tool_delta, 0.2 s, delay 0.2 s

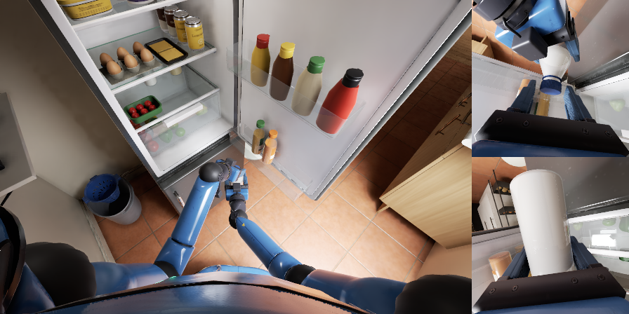R 0 816 459, -5 21 98, -100 0 -5, 72. L 2 722 443, 36 75 55, -84 1 54, 56. Camera 801, 0 82 57, 100 0 0

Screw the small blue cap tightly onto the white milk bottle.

R499500500500500500490 L503502502461544432500
